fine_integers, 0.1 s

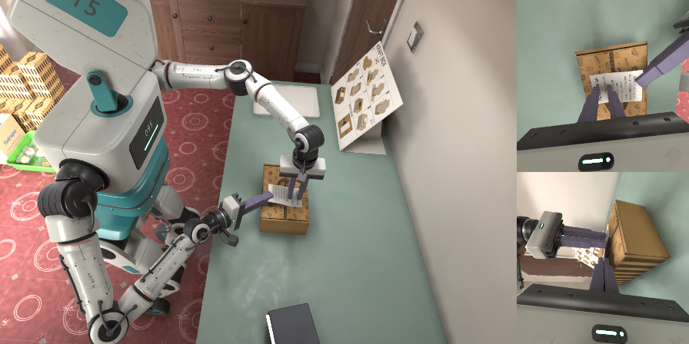R 490 -1 101, 70 70 -17, -13 -12 -98, 0. L 576 25 97, 0 -1 -100, -100 -9 0, 21. Base. Camera 497 -558 927, -5 62 -78, 99 15 5
49049,-98,10089,-16437,6840,-5673,22,57611,2471,9659,23182,-21128,88,2056,0,0,0

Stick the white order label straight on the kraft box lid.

49004,-19,10186,-16441,6819,-5677,1522,57649,2491,9054,23235,-21155,70,2035,20,5,3
